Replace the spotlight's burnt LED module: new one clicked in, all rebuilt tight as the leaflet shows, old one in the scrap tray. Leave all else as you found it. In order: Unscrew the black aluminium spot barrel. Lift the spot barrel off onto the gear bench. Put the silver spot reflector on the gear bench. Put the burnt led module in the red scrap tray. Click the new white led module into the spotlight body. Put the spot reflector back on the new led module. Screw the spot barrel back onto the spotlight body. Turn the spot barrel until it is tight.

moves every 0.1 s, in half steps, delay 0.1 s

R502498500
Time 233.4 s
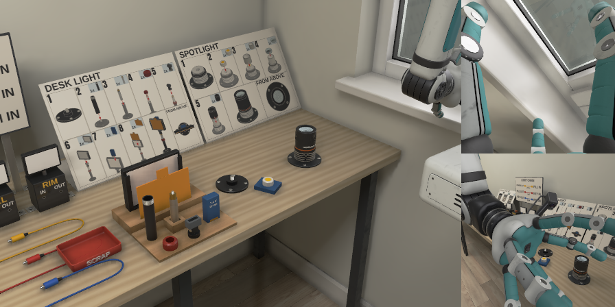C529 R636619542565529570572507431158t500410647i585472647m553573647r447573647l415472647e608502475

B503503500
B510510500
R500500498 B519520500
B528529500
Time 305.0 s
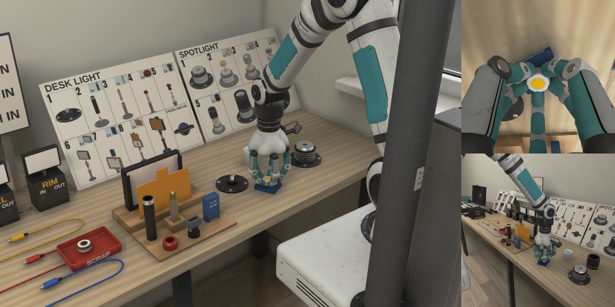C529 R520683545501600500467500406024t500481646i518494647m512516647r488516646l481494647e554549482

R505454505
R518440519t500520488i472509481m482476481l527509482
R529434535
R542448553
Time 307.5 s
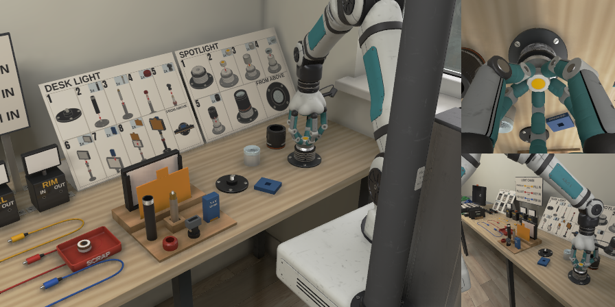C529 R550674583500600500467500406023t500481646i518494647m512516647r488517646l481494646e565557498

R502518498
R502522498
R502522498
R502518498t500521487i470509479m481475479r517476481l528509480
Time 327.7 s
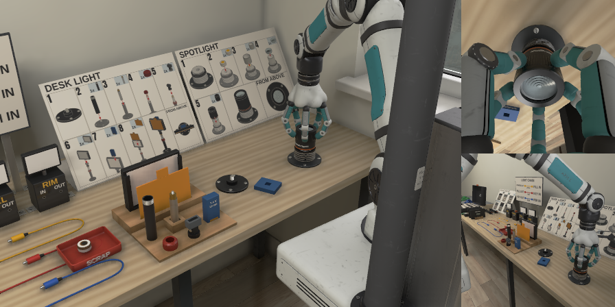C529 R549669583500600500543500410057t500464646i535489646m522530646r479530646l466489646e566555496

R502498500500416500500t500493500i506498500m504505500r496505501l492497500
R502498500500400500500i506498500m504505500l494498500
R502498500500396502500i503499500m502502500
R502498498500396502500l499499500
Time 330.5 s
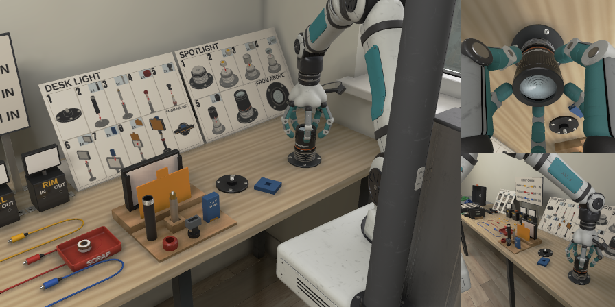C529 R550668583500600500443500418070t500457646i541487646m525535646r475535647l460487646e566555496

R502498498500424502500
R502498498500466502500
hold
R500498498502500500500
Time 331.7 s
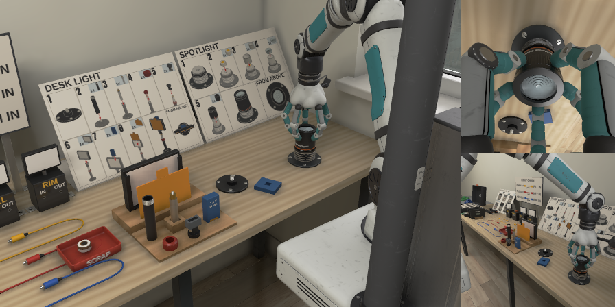C529 R550668583500600500493500400057t500464647i535489646m521530647r478530646l464488646e566555495

R500500498500558500500t500506498i494502498m495494497r504494498l506502498
R500500498500586500500t500516494i481507492m487483491r511484491l519506492
R502498500500602500500t500524490i470510484m480474484r517475484l529510484
R502498500500606500500i470510484m481474484r517475484l529510484
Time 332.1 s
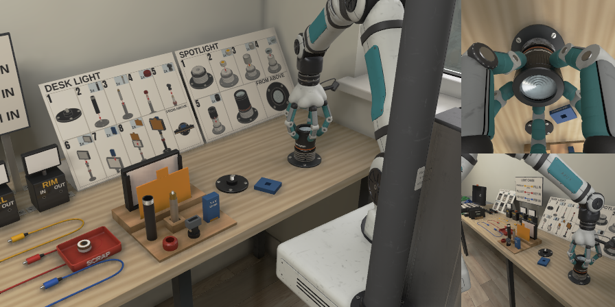C529 R549669583500600500453500412054t500465646i533489646m521528646r480528646l467489646e566555496

R502496500500606500500t500521491i472510486m482476485r516476486l528509486
R500496498500606500500t500520491i474509487m482477486r515477487l526508487
R500496498500606500500t500519492i475509488m483478487r514478488l525507488
R500496498500606500500
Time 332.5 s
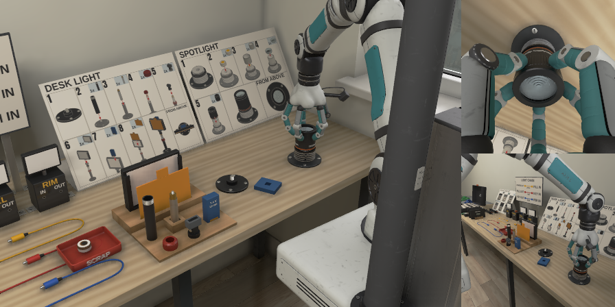C529 R550669583500600500404500472052t500466646i532489645m521527646r481528645l467490645e566555496

R500496500500606500500t500518492i476508489m484479488l524508489
R500496500500606500500r514479489
R500496500500608500500
R500496500500608500500i477509489r513479489l524507489
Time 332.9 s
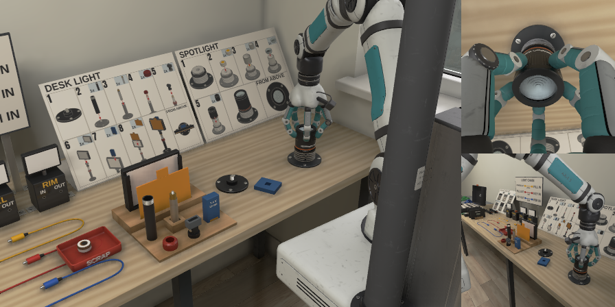C529 R550669583500600500413500550052t500466646i532489645m521527646r481528646l467489645e566555496

R500496500500606500500t500518493m484480489
R502498500500606500500
R502498498502606500500
R500496498502606500500
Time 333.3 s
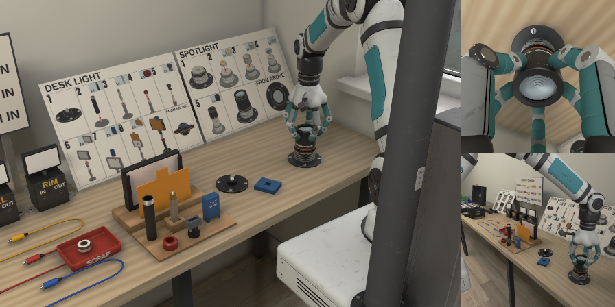C529 R550669583500600500476500597052t500466646i532489645m520527646r480528646l467489645e566556496

R500496500500606500500i478508490r513480490l523508490
R502498500500608500500t500517493m486480489r513481490l522508490
R502498500500608500500
R502498498500606500500m486481490
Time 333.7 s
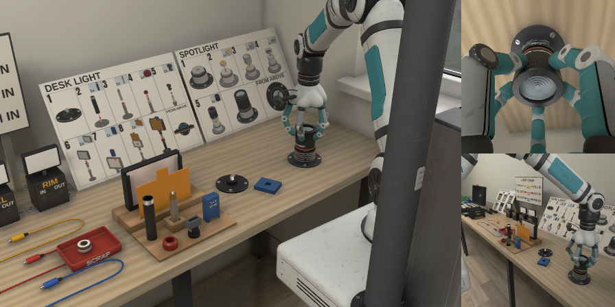C529 R550669583500600500553500585052t500466646i532489645m520527646r480528646l467489646e566555496

R502498498500606500500
R500498498500606500500
R500498498500606500500m486482490
R502498498500606498500i479507491l522507490
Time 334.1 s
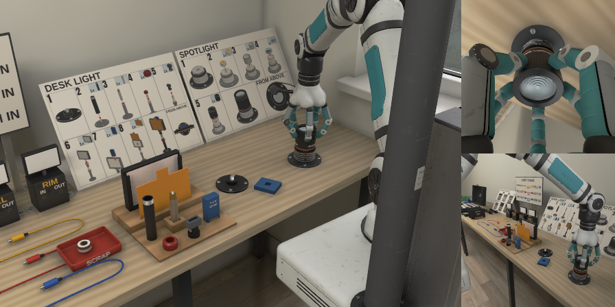C529 R550669583500600500598500521053t500466646i532489645m520528646r480528646l467489646e566555496

R502498498500606498500
R500498498500606500500
R500498498502606500500
R500498498500606500500
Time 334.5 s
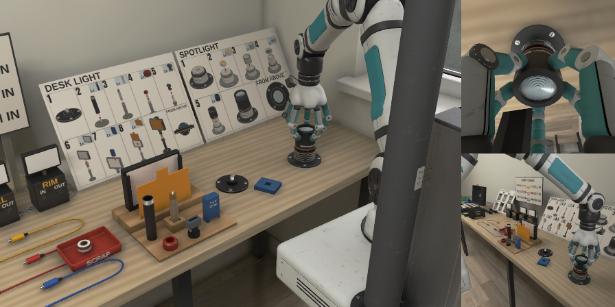C529 R550669583500600500583500444053t500466646i532489645m520528646r480528646l467489646e566555496

R500498500500580500500
R500496500500536500500
R500496498500508500500
hold
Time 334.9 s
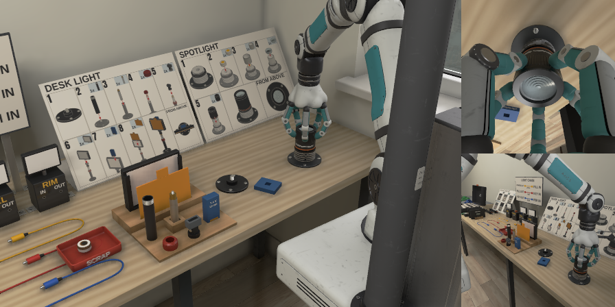C529 R550669583500600500541500409053t500466646i532489646m520528646r480528646l467489646e566555496

Rt500516493i480507491m487483491r512482491l520507491
Rt500508498i490503497m493491497r506491497l510503497
Rt500499500i499500500m500499500r500500501l501500500
R502498500i501500500m500500499r500501500l499500500
Rm500500499r500500499
R500500498500496500500t500500499i500500499m500500499r500500499l500500499
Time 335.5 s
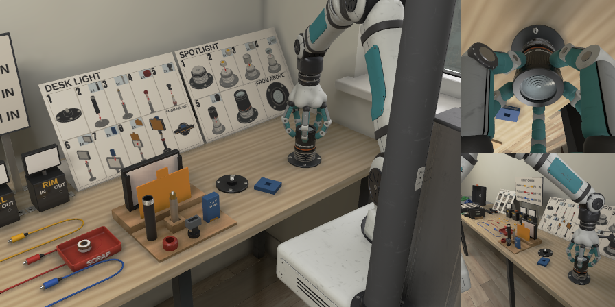C529 R550669583500600500541500409057t500464646i534489646m521529646r479530647l465489646e566555496

R500500498500492500500t500499500i501499500m501501500r499500500l499499500
R502498498500466500500t500494500i505498500m503504500r497504500l495498500
R502498500500428500500t500493500i506498500m504505500r496505500l494498500
R502498498500404500500t500495500l496499500
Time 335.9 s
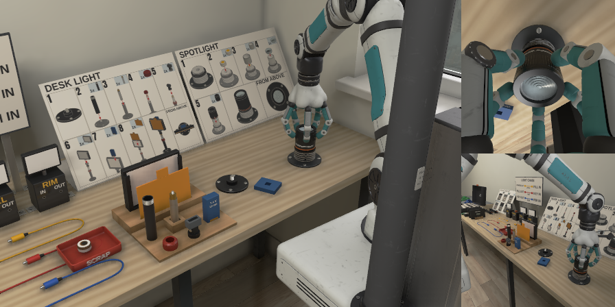C529 R549669583500600500558500418063t500460646i537488646m523532646r477532646l462488646e566555496

R502498498500398500500r498502500
R502498498500396500500i501500501m500501501l499500501
R500498500500396500500
R500498500500396500500
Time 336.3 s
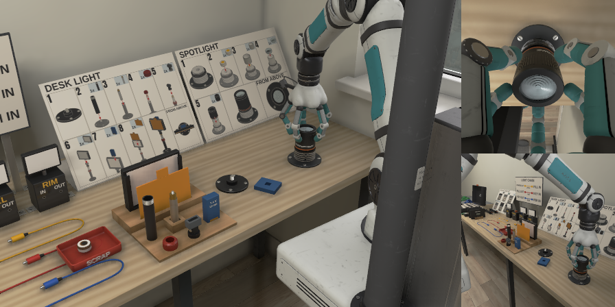C529 R550669583500600500598500482070t500457646i541487646m526535647r475535646l459487646e566555496

R502498498500396502500
R502498498500396502500
R502498500500398500500
R502498500500398500500
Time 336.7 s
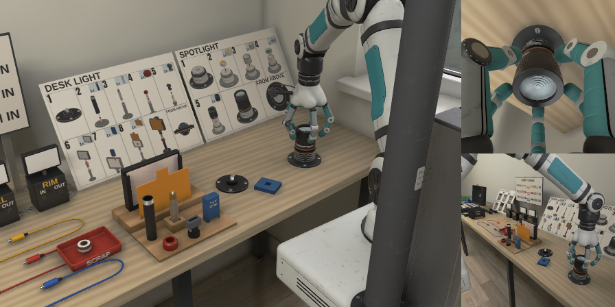C529 R550669583500600500582500557070t500457646i541487647m525535647r475535646l459487647e566555495

R500500498500396500500
R502498498500396500500
R502498498500396500500
R502498500500396500500
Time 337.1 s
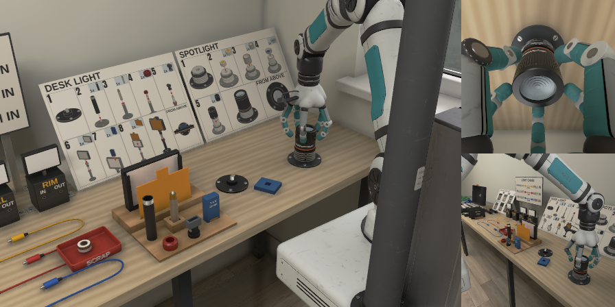C529 R550669583500600500519500598070t500457646i541487647m525535647r475535646l459487647e566555496

R500498500500396500500
R500498498500396500500
R502498498500398500500
R502498498500398500500
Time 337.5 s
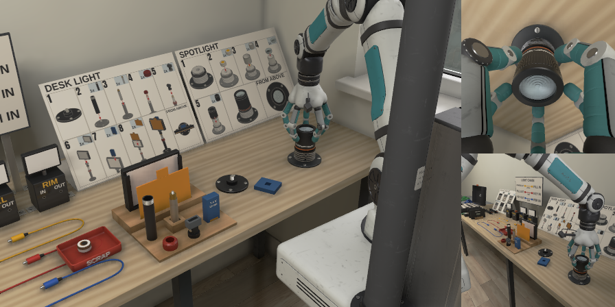C529 R549669583500600500444500583070t500457646i541487647m525535647r475535646l459487647e566555496

R500498500500396500500
R500498498500396500500
R502498498500396500500
R502498498500396500500
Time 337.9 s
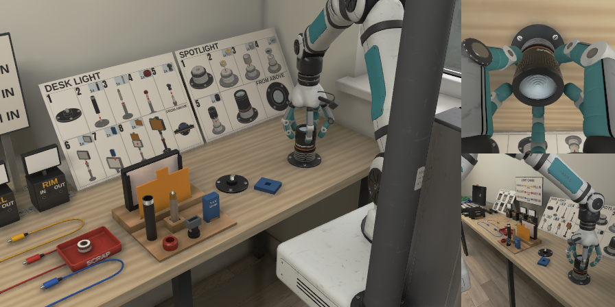C529 R549669583500600500402500519070t500457646i541487647m525535647r475535646l459487647e566555496

R502498500500396500500
R502498500500396500500
R502498498500396500500
R500498498500398500500
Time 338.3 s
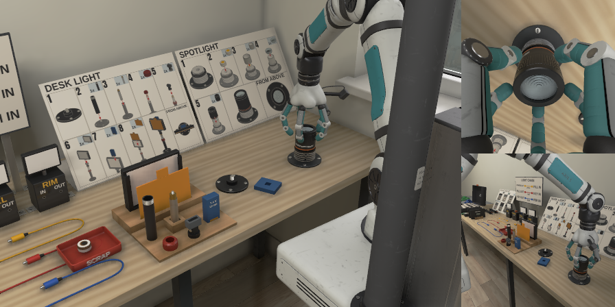C529 R550669583500600500417500444070t500457646i541487647m525535647r475535646l459487647e566555496

R500498498500398502500
R502500498500396502500
R502500500500408500500
R502498500500448500500
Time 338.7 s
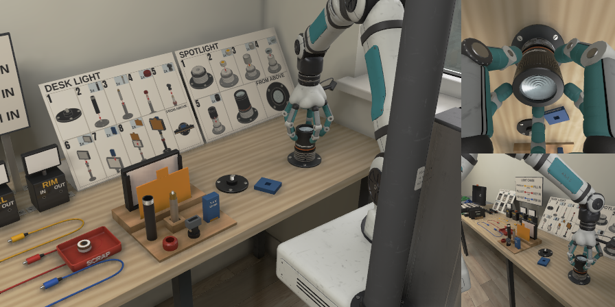C529 R550669583500600500480500402070t500457646i541487647m525535647r475535646l459487647e566555496

hold
hold
hold
R500498498t500501501i497501500m498497500r501499501l503501500
Rt500505501i495502500m497495500r503496501l505501500
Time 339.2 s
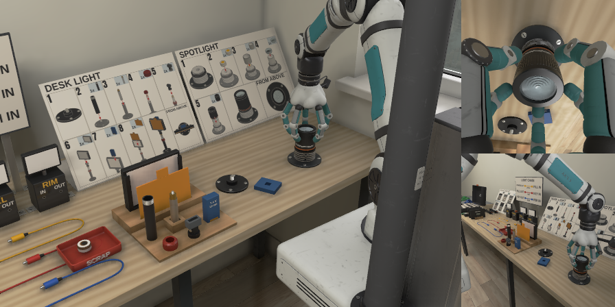C529 R550669583500600500494500400070t500457646i541487647m525535647r475535646l459487647e566555496

Rt500508500i495502500m497495500r505493500l505501500
R502498500500504500500t500506500i494502500m497495500r503495500l505502500
R502498500500520500500t500505500i494501500m497495500r503495500l505502500
R502498498500542500500t500504499i494502498m496495498r504495498l506502498
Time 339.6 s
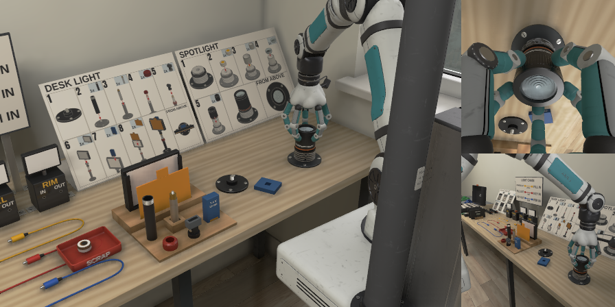C529 R549669583500600500492500400058t500464647i536489647m522530647r478530647l464488647e566556496

R500498498500570500500t500511495i485505493m489487493r510486493l515505493
R500500498500594500500t500516493i479508490m485481489r514480489l522507490
R500498498500604500500t500513494i482507492m487484491r512483491l518506492
R500496498500606500500t500513495
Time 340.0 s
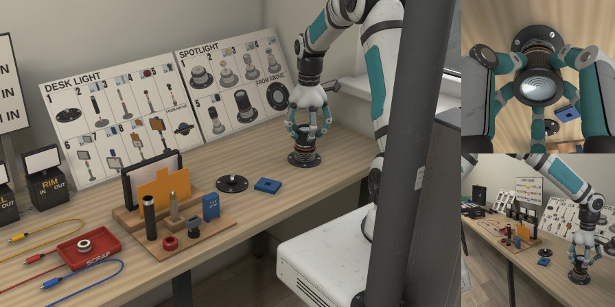C529 R550669583500600500446500416053t500466646i533489646m521528646r480528646l467490646e566556496

R500496500500606498500
R500496500500606498500t500514494i481508491m486484491r513483491l519506492
R500496500500606500500
R502496500502608500500
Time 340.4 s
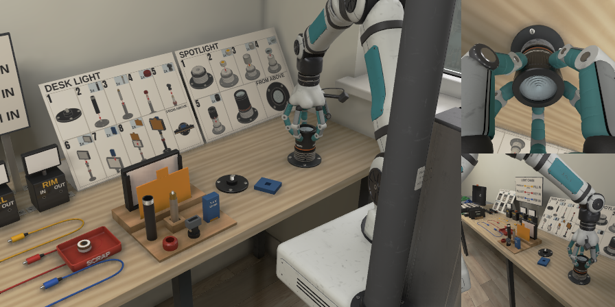C529 R550669583500600500402500480053t500466646i533489646m521528646r480528646l467489646e566556496

R502496500502608500500t500515494
R500496500500606500500
R500496500500606500500
R500496500500606500500
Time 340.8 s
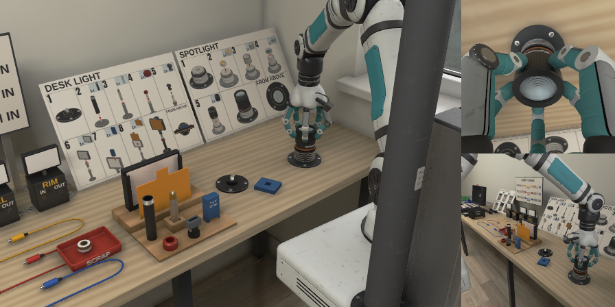C529 R550669583500600500418500557053t500466646i533489646m521528646r480528646l467489646e566555496

R500496500500606500500
R500496500500606500500
R500496500500606500500
R502496500500606500500
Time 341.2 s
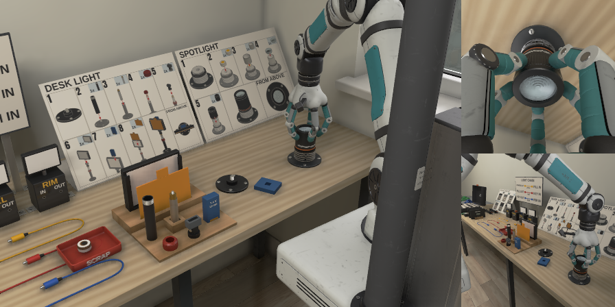C529 R550669583500600500483500599053t500466646i533489646m521528646r479528646l467489646e566555496

R502496500500608500500
R502496500500608500500
R502496500500606500500
R502496500500606500500
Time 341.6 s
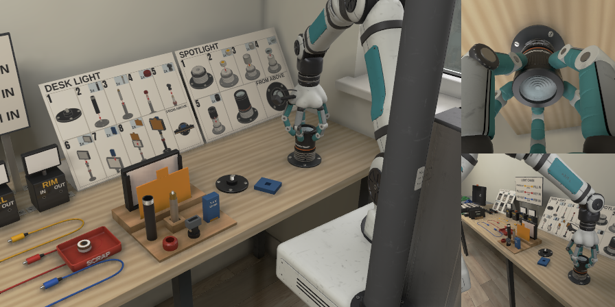C529 R550669583500600500560500580053t500466646i532489646m521528646r479528646l467489646e566555496

R500496500500606500500
R500496500500606500500
R502496500500606500500
R502496498500606500500
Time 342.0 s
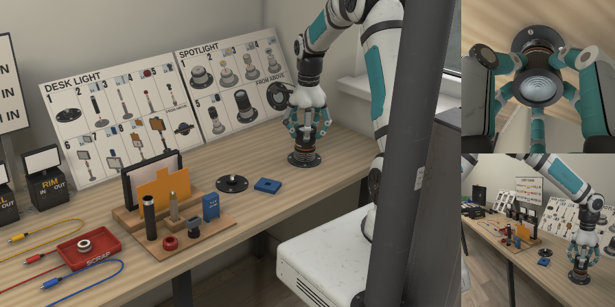C529 R549669583500600500599500513053t500466646i532489646m521528646r479528646l467489646e566556496

R502496498500608500500
R502496498500608500500
R502496498500606500500
R502496498500598500500
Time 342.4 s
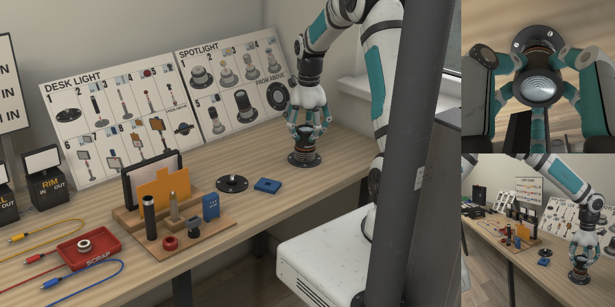C529 R550669583500600500578500437053t500466646i532489646m521528646r479528646l467489646e566556496

R500496498500562500500
hold
R500496498500504500500
hold
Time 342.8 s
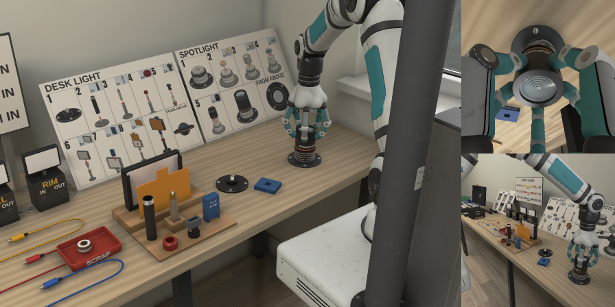C529 R550669583500600500541500409053t500466646i532489646m521528646r479528646l467489646e566556496

hold
Rt500511496i486506494m489487494r511487494l515505494
Rt500504498i495502498m496496498r504496498l505502498
R502498498t500499500i501500500m500501500r499500500l499500500
R502498498500498500500
R502498498500494500500t500499500m500500499r500500499
R500498498500486500500i501500500m501500500r500501500l499500500
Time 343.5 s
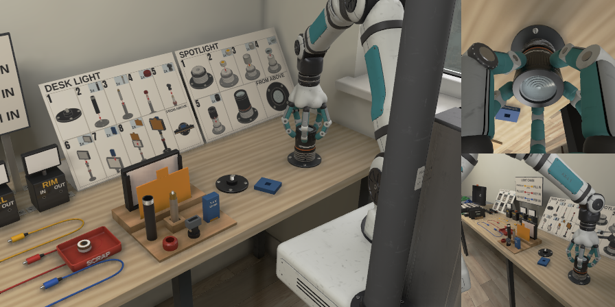C529 R550669583500600500541500409057t500464646i534489646m522529646r478529646l466489646e566556496

R500498498500452500500t500497500i502499500m502502500r499502500l497499500
R502498500500416500500t500494500i506498500m504505500r497505500l494498500
R502500500500400500500m503505500
R502500498500396500500
